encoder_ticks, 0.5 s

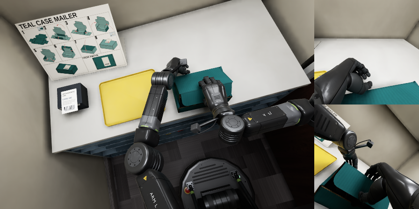R joints 62 12 -85 106 -2 -96 86, 495 35 1005, 46 -2 -89, 89 -5 46, 51, tips 16 15 124, 21 80 125, 4 81 125, -12 79 122, -28 79 109. L joints 60 19 -64 52 74 -37 40, 662 51 920, -4 -66 -75, -99 -7 11, 12, tips 15 -33 125, 21 -60 126, 4 -60 126, -13 -61 122, -28 -63 109. Torso joints 379. Base. Camera 248 218 1704, 34 1 -94, -24 -96 -10
2749,2187,1086,3252,2027,955,3026,51,16,15,124,21,80,125,4,81,125,-12,79,122,-28,79,109,2733,2259,1322,2636,2890,1626,2505,12,15,-33,125,21,-60,126,4,-60,126,-13,-61,122,-28,-63,109,379,0,0,2048

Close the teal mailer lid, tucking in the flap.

2712,2182,938,3196,1727,962,3156,28,15,24,124,21,75,125,4,78,125,-12,78,122,-28,75,109,2733,2259,1322,2635,2890,1627,2504,14,15,-31,125,21,-60,125,4,-60,126,-13,-61,122,-28,-63,109,379,0,0,2048
